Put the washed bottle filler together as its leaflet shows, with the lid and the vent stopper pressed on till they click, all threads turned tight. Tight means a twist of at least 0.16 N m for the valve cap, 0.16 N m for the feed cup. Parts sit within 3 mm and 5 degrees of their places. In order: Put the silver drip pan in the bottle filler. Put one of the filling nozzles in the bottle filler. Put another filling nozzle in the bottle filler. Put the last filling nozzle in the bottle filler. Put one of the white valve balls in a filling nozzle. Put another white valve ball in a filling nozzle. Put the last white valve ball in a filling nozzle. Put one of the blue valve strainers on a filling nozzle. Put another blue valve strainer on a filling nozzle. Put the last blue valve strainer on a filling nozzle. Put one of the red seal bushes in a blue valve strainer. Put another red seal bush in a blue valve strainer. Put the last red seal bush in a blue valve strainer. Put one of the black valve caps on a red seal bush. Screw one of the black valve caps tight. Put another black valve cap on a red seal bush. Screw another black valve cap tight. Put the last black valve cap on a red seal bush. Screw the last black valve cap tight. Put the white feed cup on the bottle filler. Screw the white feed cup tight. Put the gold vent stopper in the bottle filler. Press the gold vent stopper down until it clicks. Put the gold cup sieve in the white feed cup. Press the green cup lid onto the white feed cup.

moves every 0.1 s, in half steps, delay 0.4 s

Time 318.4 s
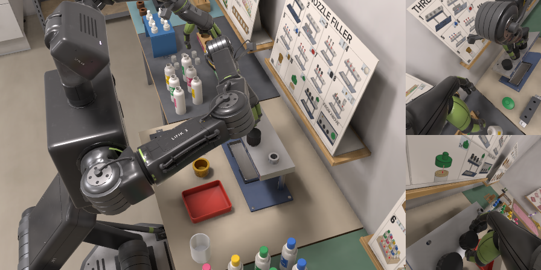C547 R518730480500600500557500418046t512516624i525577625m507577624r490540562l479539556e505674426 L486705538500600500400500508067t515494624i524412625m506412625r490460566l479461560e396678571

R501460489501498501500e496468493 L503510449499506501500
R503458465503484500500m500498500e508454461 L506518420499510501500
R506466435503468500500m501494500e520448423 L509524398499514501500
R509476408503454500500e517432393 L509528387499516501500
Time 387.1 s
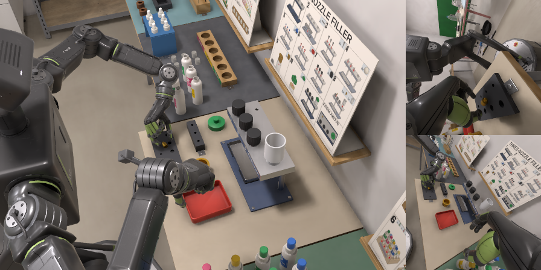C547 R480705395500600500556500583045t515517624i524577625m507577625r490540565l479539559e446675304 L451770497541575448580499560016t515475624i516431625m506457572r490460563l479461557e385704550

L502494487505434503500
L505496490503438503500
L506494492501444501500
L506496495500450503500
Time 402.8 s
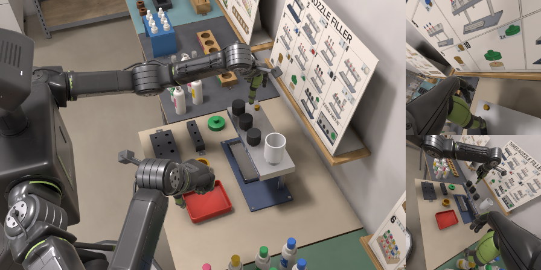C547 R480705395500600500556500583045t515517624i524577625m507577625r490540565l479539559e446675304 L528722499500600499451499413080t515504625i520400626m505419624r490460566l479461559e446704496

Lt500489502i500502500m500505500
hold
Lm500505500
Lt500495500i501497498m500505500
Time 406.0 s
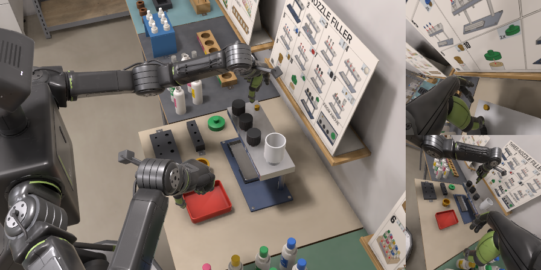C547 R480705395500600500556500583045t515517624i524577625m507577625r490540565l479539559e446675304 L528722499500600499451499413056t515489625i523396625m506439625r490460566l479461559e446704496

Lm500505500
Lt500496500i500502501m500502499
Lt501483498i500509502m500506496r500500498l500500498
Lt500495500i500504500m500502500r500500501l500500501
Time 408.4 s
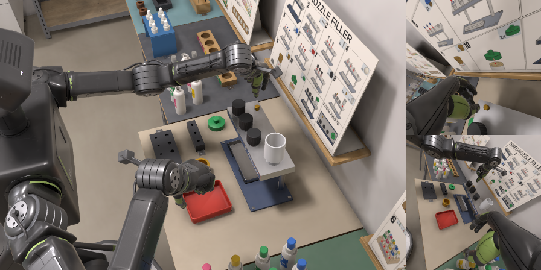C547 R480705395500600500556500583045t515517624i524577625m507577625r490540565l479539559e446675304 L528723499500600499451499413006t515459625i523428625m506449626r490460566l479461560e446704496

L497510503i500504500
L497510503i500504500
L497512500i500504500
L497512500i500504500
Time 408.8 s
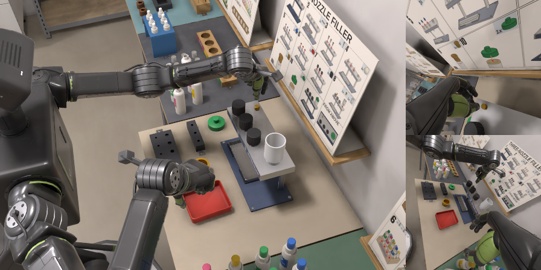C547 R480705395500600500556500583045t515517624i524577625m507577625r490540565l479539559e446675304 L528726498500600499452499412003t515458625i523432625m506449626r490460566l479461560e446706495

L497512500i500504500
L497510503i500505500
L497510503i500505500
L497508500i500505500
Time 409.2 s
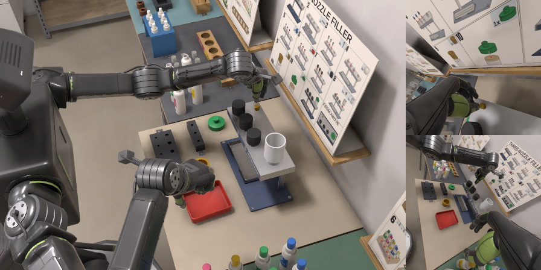C547 R480705395500600500556500583045t515517624i524577625m507577625r490540565l479539559e446675304 L528729498500600499452499412000t515458625i523438625m506449626r490460566l479461560e445707495

L497508500i500505500
L497506500i500505500
L497504503i500505500
L497502503t501486495i499505498m500507497r500500499l500500499
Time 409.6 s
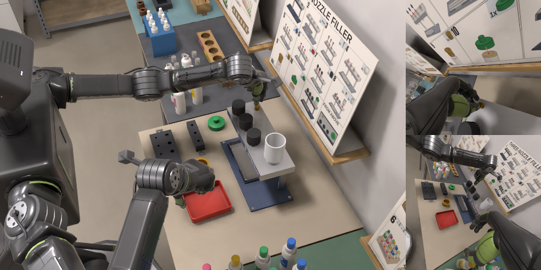C547 R480705395500600500556500583045t515517624i524577625m507577625r490540565l479539559e446675304 L528731499500600499452499412000t515458625i523443625m506449626r490460566l479461560e445709495

L497502503t502475489i498510495m499511494r500500497l501500497
Lt501485494i499504497m499507496
Lt500493497i499502499m499503498r500500497l501499497
Lt500498499i499500500m500502499r500500497l501500497
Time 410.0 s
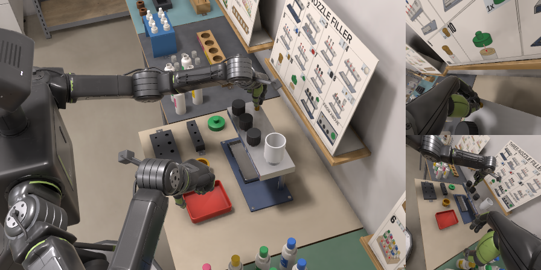C547 R480705395500600500556500583045t515517624i524577625m507577625r490540565l479539559e446675304 L528732498500600499452499412000t515457625i523448626m506449625r490460566l478461560e445710495

Lm500501499r500500497l500500498
Li500501500r500499498l500499498
hold
L496498501l500499500
hold
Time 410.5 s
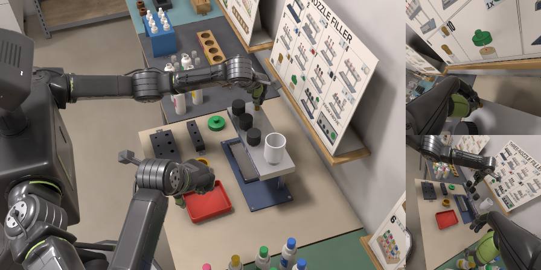C547 R480705395500600500556500583045t515517624i524577625m507577625r490540565l479539559e446675304 L528733499500600499452499412000t515456624i523447625m506450625r490460562l479461555e445710495

L496498501
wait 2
L496504501
L496510501
L497516503
L497522503
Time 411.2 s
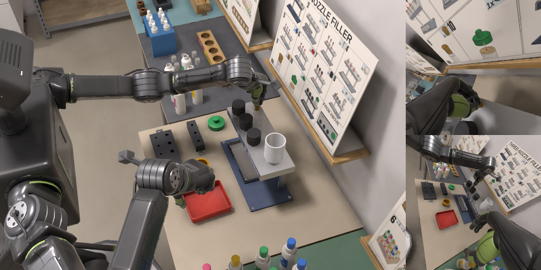C547 R480705395500600500556500583045t515517624i524577625m507577625r490540565l479539559e446675304 L528733498500600499452499412000t515456624i524447625m506449625r490459560l479459554e444710495

L496530501500500500500m500502500
L494536500
L494536500t502483493i498506497m499507497l500501501
L497532500t502482493i498507497m499507498
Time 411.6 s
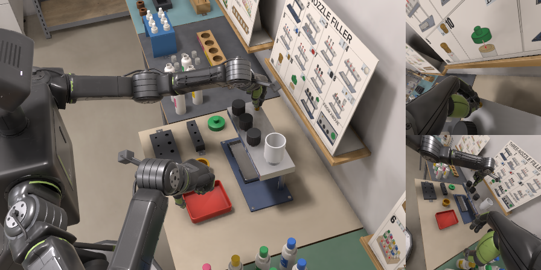C547 R480705395500600500556500583045t515517624i524577625m507577625r490540565l479539559e446675304 L528734499501600500452500412000t515456624i524447625m506449625r490459560l479459554e444711496

L496520501t502481493i498508497m500508497
L496506501l501500499
L496494501t501489496i499503498m501502499r500500501l501500500
L496486501t500505499i500493500m500490501r500500504l500500502
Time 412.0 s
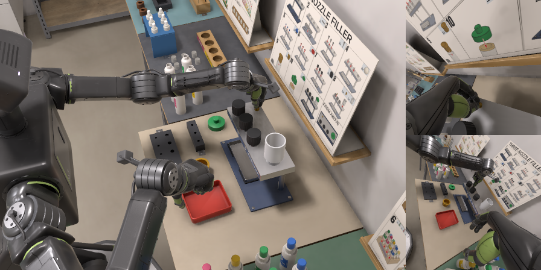C547 R480705394500600500556500583045t515517624i524577625m507577625r490540565l479539559e446675304 L528735499503600500452502412000t515457624i523447625m505451623r490459560l478460555e444712496

L496484501t499516500i501488500m501483501r500501505
Lt499517501m500486501r500501504
Li500493500m500491501r500500502l500500502
Lt500505500r500500501
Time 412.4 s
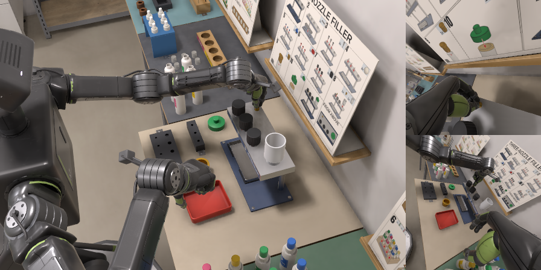C547 R480705395500600500556500583045t515517624i524577625m507577625r490540565l479539559e446675304 L528734499500600500452500412000t516455624i523445625m506449624r490459562l479460556e444711496

L499500501
Ll501500501
L497500500
hold
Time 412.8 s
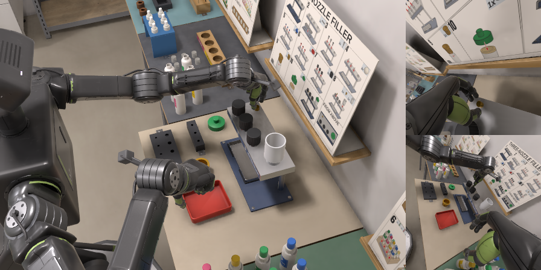C547 R480705395500600500556500583045t515517624i524577625m507577625r490540565l479539559e446675304 L527733499501600500452500412023t515472625i524434625m506434625r490460566l478460558e444711496

Ll500501501
hold
L497500503
L498508504
L498516504t500495500i500504500m500505500
L498516504
L498512504t500495500i500504500m500506500
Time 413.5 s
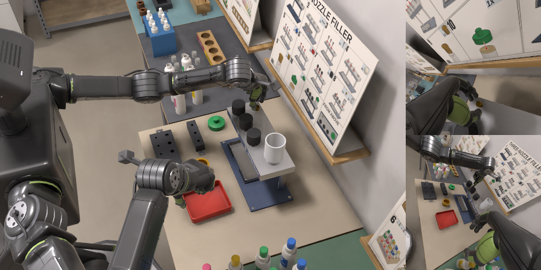C547 R480705395500600500556500583045t515517624i524577625m507577625r490540565l479539559e446675304 L528733499501600500452500412024t515473624i524433625m506434625r490460566l479461560e444711496

L498506504t500496500i500504500m500506500
Lt500501500i500504500m500506500
Lt500501500i500505500m500506500
Li500505500m500506500
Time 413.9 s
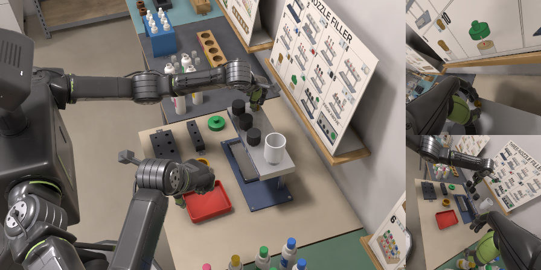C547 R480705395500600500556500583045t515517624i524577625m507577625r490540565l479539559e446675304 L528736499500600500452500412016t515468624i524437625m506438626r490460566l479461560e444713496

L497498500i500505500m500501499
Lt500494498i500501499m500503498
Lt501486496i499504498m499506497r500499498l500499498
L497494500t501483495i498506497m499508496r500500497l501500497
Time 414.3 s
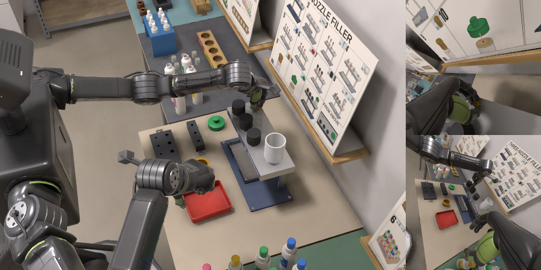C547 R480705395500600500556500583045t515517624i524577625m507577625r490540565l479539559e446675304 L528737499501600500452500412011t515469625i524442625m506445626r490460566l479461560e443713496

L497492500r500500497l501499497
L499490501i498508497m500508496r500500497l501499497
Lt502484495i498509497m500509496r500500497
Lt502482493i498510496m500510495r500500497l500500498
Lt502479493i498511496r500500497l500500498
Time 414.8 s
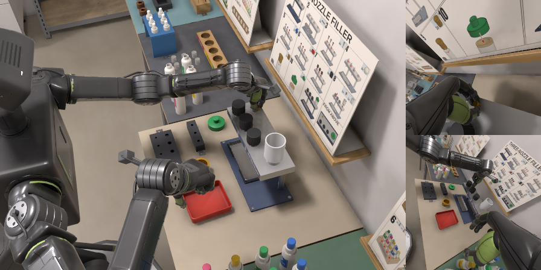C547 R480705395500600500556500583045t515517624i524577625m507577625r490540565l479539559e446675304 L528737499500600500452500412007t515467624i524443625m506446625r490460564l479461558e444713496

Ll500500498
Lt501484495i499508497m499508496
L499494499t500495498i499503499m499503499r500500501l500500501
L499496499t500501500i500499500m500499500
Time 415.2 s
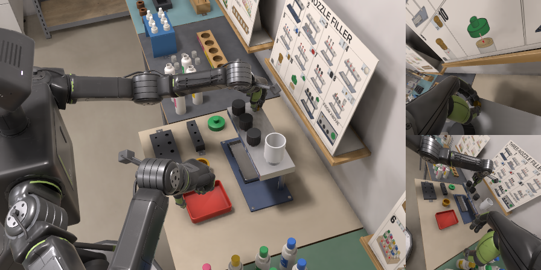C547 R480705395500600500556500583045t515517624i524577625m507577625r490540565l479539559e446675304 L528737499500600500452500412007t516467624i523443625m507446626r490460560l479460555e444713496

Lt500503500i500497500m500497500
L497492500t501500500i499500500m500500499
L499474501t500502500i499498500m500499500
L496454498t500508500i500492500m500487499r500500501l500500501
L488434489500506500500t500520500i500482500m500480499r500500503l500500502
L474426477501512501500t500524500i501474500m500477500r500499503l500500503e502476511
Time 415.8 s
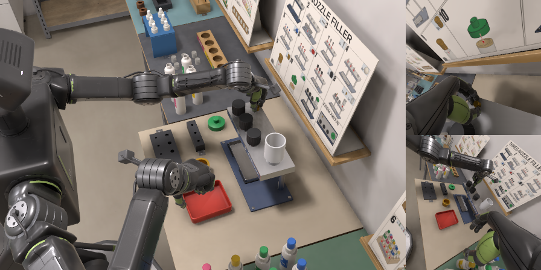C547 R480705395500600500556500583045t515517624i524577625m507577625r490540565l479539559e446675304 L528736499501600500452500412012t516469624i524441625m507443626r491460560l479460554e444712495

L450434459501524501500t499517500m500480500r499499503l500500502e493496525
L427452442500534500500r500500502l500500502e479514546
L407480441500542500500r500500502e466520568
L397504447500548500500e456520580
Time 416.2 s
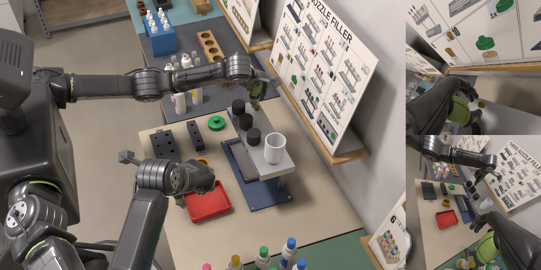C547 R480705395500600500556500583045t515517624i524577625m507577625r490540565l479539559e446675304 L527726497501600500449500414039t516482625i523428626m507428625r491460562l478460556e445708497

L399532456500552500500r500500502e444522585
L406556461497554500500l501501501e436524581
L421580466497552503500e433538566
L438596470497548503500e434550546
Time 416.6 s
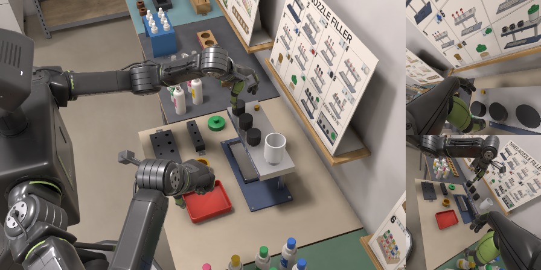C547 R480705395500600500556500583045t515517624i524577625m507577625r490540565l479539559e446675304 L508718484502600501425503433067t515495625i524412625m507412625r490459565l478460558e438711510

L451606472498546504500
L458606474498544504500
L462606475500538503500
L466602480500532503500e444550507
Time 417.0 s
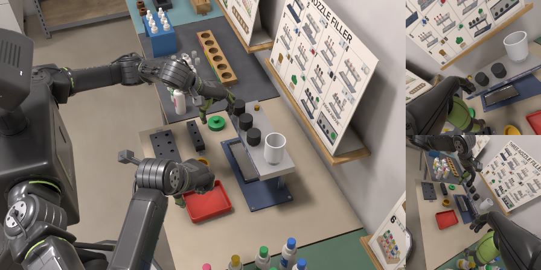C547 R480705395500600500556500583045t515517624i524577625m507577625r490540565l479539559e446675304 L493731477503600500408503462067t515495625i524412625m507412625r490460566l479461559e424719524

L474586486499522501500e456540502
L486564494500510500500
L493534498
hold
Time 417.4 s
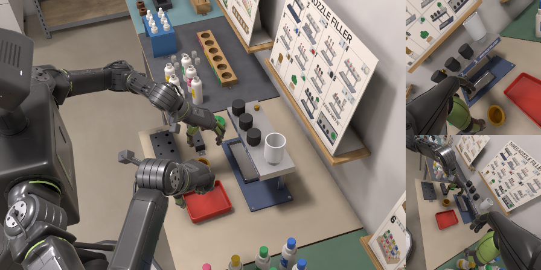C547 R480705395500600500556500583045t515517624i524577625m507577625r490540565l479539559e446675304 L485755472500600500400500491067t515495625i524412625m507412625r490460566l479461559e412730527

hold
hold
L497510503
L498522504t500496500i500505500m500505500
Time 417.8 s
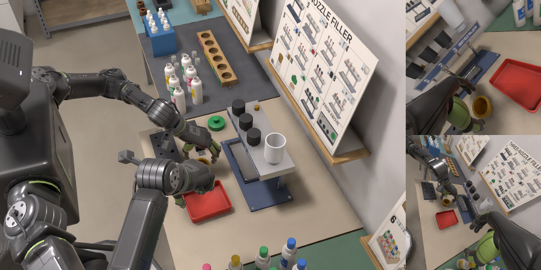C547 R480705395500600500556500583045t515517624i524577625m507577625r490540565l479539559e446675304 L482766470500600501400500499067t515495625i524412625m507412625r490460566l479461559e408734527

L498528504
L499524501499498499500i500505500m500505500
L497516500t500497500i500505500m500505500
L497506500500500500500t500496500i500505500m500505500
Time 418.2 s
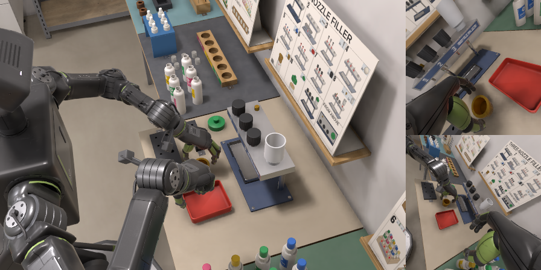C547 R480705395500600500556500583045t515517624i524577625m507577625r490540565l479539559e446675304 L482769470500600500400500498066t515494625i524414625m507413625r490460566l479461559e407735527

L499498501i500505500m500505500
Lt500496500i500505500m500505500
Lt500501500i499500500m500505500
Lt501496500i499502500m500501500r500500499
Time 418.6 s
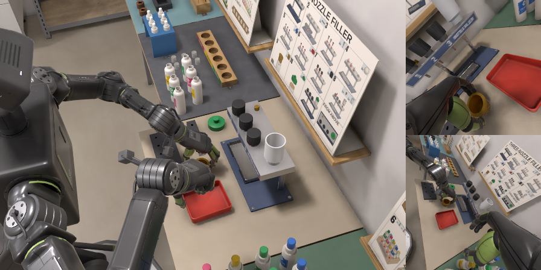C547 R480705395500600500556500583045t515517624i524577625m507577625r490540565l479539559e446675304 L482773471500600500400500498054t515489625i524421625m507420625r490460566l479461559e405736527

Lt501488499i499505499m499503499r500500497l500500498
Lt501481498i500508499m499506498
L499494501i500509499m500508498r500500497l501500497
L500478500t501481497i499511498m500510497r500500497
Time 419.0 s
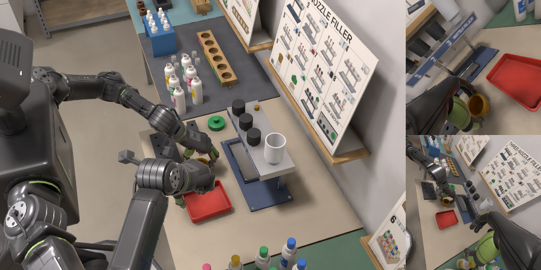C547 R480705395500600500556500583045t515517624i524577625m507577625r490540565l479539559e446675304 L482773471500600500400500498052t515490625i523422626m507423626r490460566l479461559e406736527

L501458499l501499498
L512430492m500509498r500500497l500500498
L525406486l500500498
L538394477500502500500r500500497l500500498e571456480
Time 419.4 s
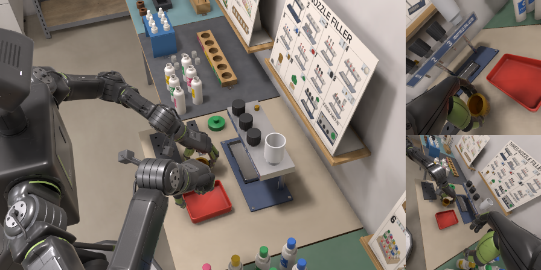C547 R480705395500600500556500583045t515517624i524577625m507577625r490540565l479539559e446675304 L482771471500600500400500498049t515487625i524423625m506423625r490460562l479461556e406735527

L545396473e577448472
L550396472499502501500i499510499r499499498l500499498
L551394470499502501500
L551394470
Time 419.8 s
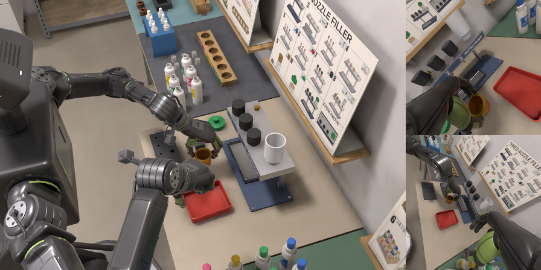C547 R480705395500600500556500583045t515517624i524577625m507577625r490540565l479539559e446675304 L489750467500600500400500499049t515488624i524424625m506424625r491460559l479460553e416729525

L554398470r500499499l500499499
L558400472
L562404474e549412456
L571410474r500499499e544402453
